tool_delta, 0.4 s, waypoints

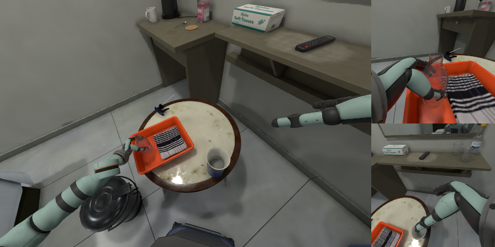R 157 154 117, -42 71 56, 89 22 39, 81, tips 13 -10 103, 18 89 104, 3 90 105. L -265 534 289, 60 68 42, 56 1 -83, 52, tips 14 -7 104, 19 -70 105, 3 -72 105. Camera 1120, -8 80 59, 100 10 0

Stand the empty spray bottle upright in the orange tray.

R500500500500500500500 L485500513500500500485t502462490i498524495m501516497
